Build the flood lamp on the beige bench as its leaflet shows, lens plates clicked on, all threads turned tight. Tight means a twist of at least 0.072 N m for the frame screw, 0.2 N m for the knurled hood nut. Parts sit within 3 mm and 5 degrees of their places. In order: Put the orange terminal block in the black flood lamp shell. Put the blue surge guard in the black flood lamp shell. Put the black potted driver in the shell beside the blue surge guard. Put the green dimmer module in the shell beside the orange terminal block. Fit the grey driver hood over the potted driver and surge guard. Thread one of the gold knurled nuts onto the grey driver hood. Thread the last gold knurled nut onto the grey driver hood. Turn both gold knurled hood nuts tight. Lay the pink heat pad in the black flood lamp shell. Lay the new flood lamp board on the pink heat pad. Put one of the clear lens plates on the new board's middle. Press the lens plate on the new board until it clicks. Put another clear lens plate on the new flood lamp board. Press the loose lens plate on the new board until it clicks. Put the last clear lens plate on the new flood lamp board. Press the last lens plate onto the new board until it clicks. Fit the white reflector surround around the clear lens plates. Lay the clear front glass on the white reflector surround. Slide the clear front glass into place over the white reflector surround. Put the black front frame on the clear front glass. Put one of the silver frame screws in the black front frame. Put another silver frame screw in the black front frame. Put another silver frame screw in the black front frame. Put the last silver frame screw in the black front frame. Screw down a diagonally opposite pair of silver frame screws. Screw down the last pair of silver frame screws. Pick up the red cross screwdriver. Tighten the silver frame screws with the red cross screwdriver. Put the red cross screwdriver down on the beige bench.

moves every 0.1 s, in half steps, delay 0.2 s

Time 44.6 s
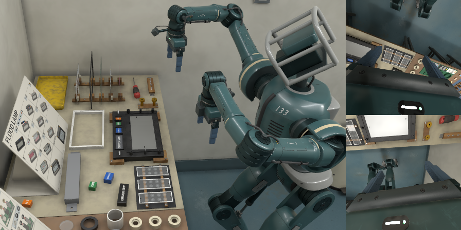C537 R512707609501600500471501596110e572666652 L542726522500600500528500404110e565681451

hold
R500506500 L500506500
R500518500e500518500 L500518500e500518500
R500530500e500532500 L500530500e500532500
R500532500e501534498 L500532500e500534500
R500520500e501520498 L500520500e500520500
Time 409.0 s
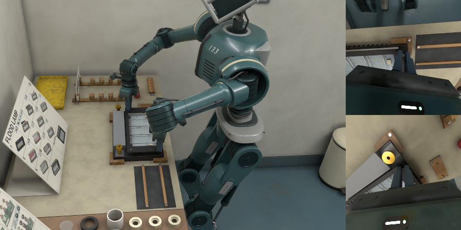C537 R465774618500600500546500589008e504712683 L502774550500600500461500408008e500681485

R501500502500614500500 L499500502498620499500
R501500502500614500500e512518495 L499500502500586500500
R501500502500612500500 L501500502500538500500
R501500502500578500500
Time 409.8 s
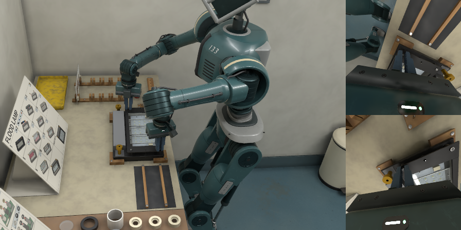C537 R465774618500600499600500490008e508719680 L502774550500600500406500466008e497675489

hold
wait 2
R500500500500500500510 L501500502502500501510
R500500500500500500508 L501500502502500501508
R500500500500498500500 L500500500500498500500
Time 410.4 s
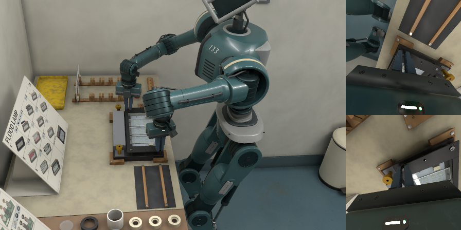C537 R465774618500600500599500490013e508719680 L502774550500600500406500466014e497675489

R500500500502468501500 L500500500500468500500
R501500502502424501500 L500500500500420500500
R501498502500394500500 L500500500500386500500
R502500501501386498500 L498500499500378500500
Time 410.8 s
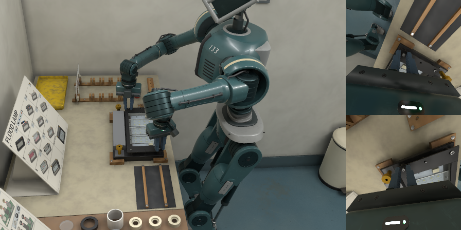C537 R465774619500600500597500524016e507718681 L502774550500600500424500435016e498677488

R501500498500386500500 L500500500500378500500
R500500500500386500500e486474507 L500500500499376502500
R500500500500384500500 L500500500499374502500
R498500499502384501500 L500500500502376501500
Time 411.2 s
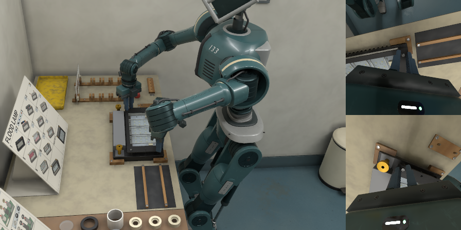C537 R465774618500600500548500588016e505713683 L502774551500600499502499400016e501685483

R500500500502384499500 L501500498502376501500e517530484
R500498500502384499500 L501500498500376500500
R500500500501384498500 L500500500499376502500
R500500500500384500500e491478504 L500500500499376502500
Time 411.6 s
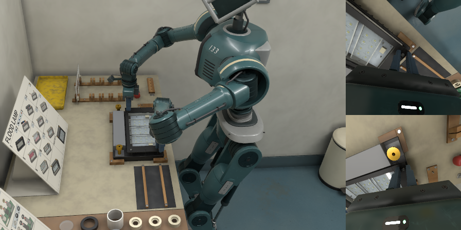C537 R465774618500600501478499597016e502709683 L502774551500600500572500430016e505692480

R500500500500386500500 L500500500502376501500
R500498500500384500500 L498502499502376501500
R500500500500384500500 L500502500500376500500
R500500500500384500500 L500500500499376502500
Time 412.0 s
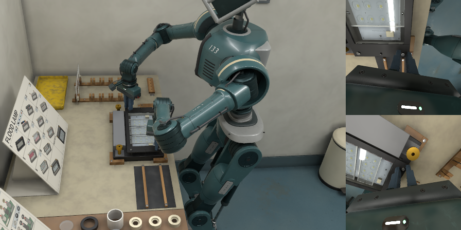C537 R465774618500600500413500550016e501705684 L502774550500600500599500512016e509699478

R498500499502386501500 L500500500499376502500e520532495
R500500500502386501500 L500500500501376502500
R501500498502384501500e488478499 L500500500502376501500
R500500500500384500500 L502500501500376500500
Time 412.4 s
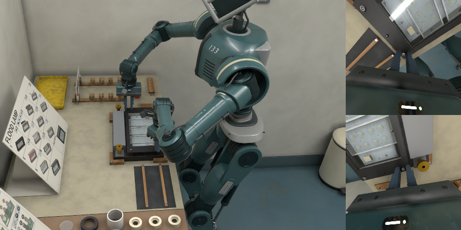C537 R465774618500600500405500470016e499702684 L502774551500600500553500585016e513706477

R500500500500384500500 L500500500500376500500
R500500500502386499500 L500502500499376502500e520530503
R500500500502384501500 L501502498499376502500
R500500500500384500500 L500500500500376500500
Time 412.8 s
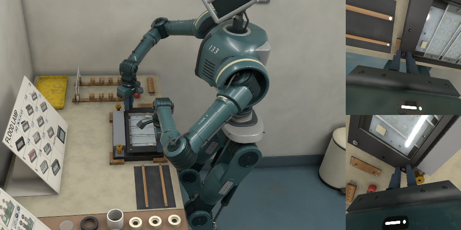C537 R465774619500600500458500409016e497699684 L502774551500600500467500595016e518714477

R500500500500384500500 L500500500502376501500
R500498500500386500500 L500500500499378502500
R501500498500384500500 L500502500499408502500
R500500500502384501500e491484496 L499502502500454500500
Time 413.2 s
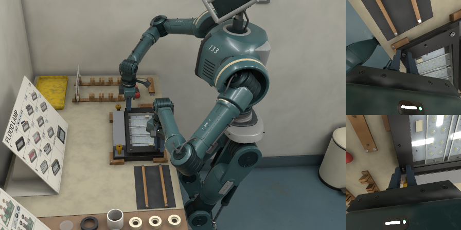C537 R465774618500600500538500408016e496696684 L502774550500600500406500535016e524721478

R500500500502414501500
R498500499500458500500 L500500500
hold
R500500500
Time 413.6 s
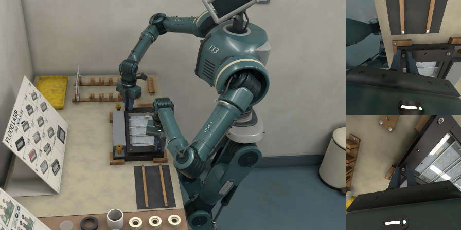C537 R465774618500600500584500445016e495694683 L502774551500600500401500515016e525723479

R500498500500502500484 L500500500500500500484
hold
R500500500
R500500500500500500500
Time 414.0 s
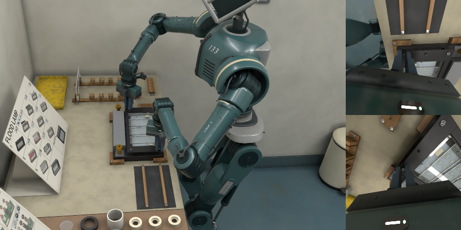C537 R465774618500600500584500445008e495694683 L502774551500600500401500515008e525723479

L502500501500502500500
R500500500500528500500 L502500501500532500500
R500500500500572500500 L502500501500578500500e479472493
R500500500500604500500 L504500501501612498500
R500500500500614500500 L504500501499624498500
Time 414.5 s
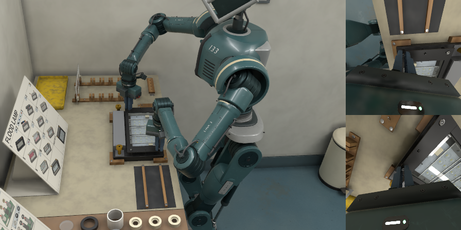C537 R465774618500600500569500428007e495695683 L502774551499600500408499539008e523721478

R500500500498616499500 L504500499499628498500
R500500500498616501500e506510502 L504500499499628498500
R500500500499616502500 L504500499499626498500
R500500500500616500500 L504500499499626498500e471460499
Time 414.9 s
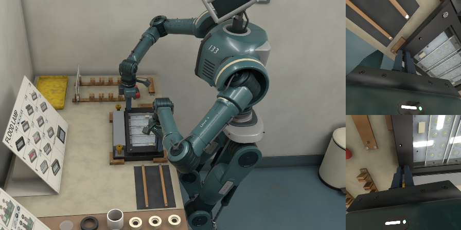C537 R465774618501600500505500400007e497698684 L502774551499600500461499592008e518713477

R500500500500616500500 L505500497499626498500
R500500500500616500500 L505500497498626499500
R500500500500616500500e506510502 L505500497496626499500
R499500502498616499500 L505500495496626499500
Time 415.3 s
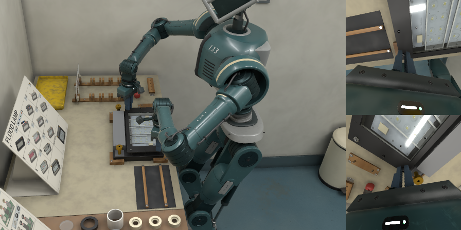C537 R465774618500600500429500429007e498701684 L502774551500600501547499588008e513706477

R499500502498616499500 L505500495496626499500
R499500502500616500500 L503500495498624499500e478458507
R499500502502616501500 L503500495498624499500
R499500502500616500500 L502500494496626499500
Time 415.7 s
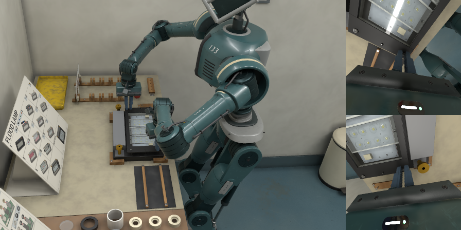C537 R465774618500600499400500504007e500704684 L502774551499600501598500519008e509699478

R501500502500616500500 L502500494496628499500
R501500502500614500500e508514500 L501500496496626499500
R501500502500616500500 L501500496498626499500
R501500502500616500500 L499500496498624499500
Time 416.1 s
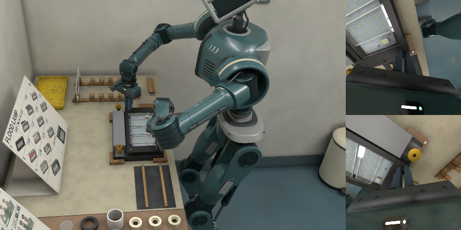C537 R465774618500600500435500576007e502707683 L502774551500600501577501436008e505692480

R501500502500616500500 L499500498498624501500e481460518
R501500502500616500500 L499500498498626501500
R501500502500616500500 L498500499498626501500
R501500502500616500500e507516498 L498500499498624499500
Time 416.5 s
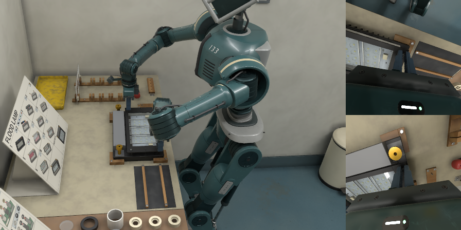C537 R465774618500600500513500599007e504711683 L502774551500600500499500400008e501684483

R501500502498616499500 L499500502498624499500e482462528
R501500502498616499500 L499500502500624500500
R501500502500616500500 L499500502500594500500
R501500502500614500500 L499500502499548502500
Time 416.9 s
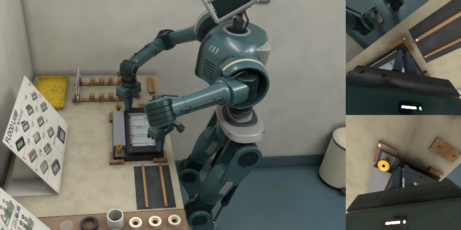C537 R465774618500600500582500558007e506714682 L502774550500600500422500438008e498676488

R502500501500586500500
R502500501500544500500
hold
hold
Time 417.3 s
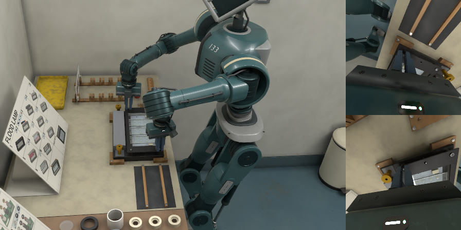C537 R465774618500600500600500493007e508718680 L502774550500600500406500466008e497675489

R502500501500500500513 L501500504500500500512
hold
L501500502
hold
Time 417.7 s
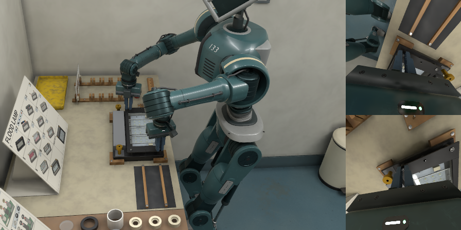C537 R465774618500600500600500491017e508718680 L502774551500600500406500466018e497675490

hold
R498488499 L500488500
R500470500500500500534 L500472500
R499454502 L495458486500486500500
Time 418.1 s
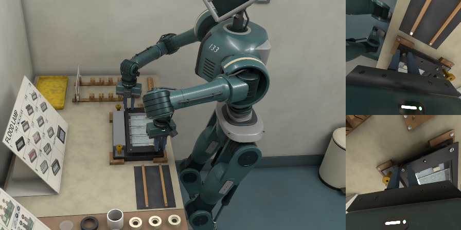C537 R465774618500600500600500491020e508718680 L502774550500600500406500466020e497674489

R500446506502498499500 L489454464500466500500
R505458528513494499500 L483456438502444501500
R511486561525490500500 L477464420502430501500
R516510591535486501500 L474468411500420500500e576502404
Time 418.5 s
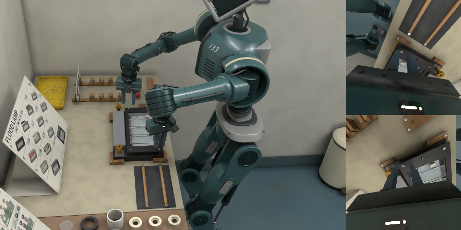C537 R465764620500600501600500492043e507715682 L501766546500600500413500452020e503668480

R516520605539484500500e518476536 L472470408500416500500
R517524610543484501500e522474537 L475470407501416498500
R519524612543482501500 L473470406500416500500
R518528608541482500500 L473472406500416500500
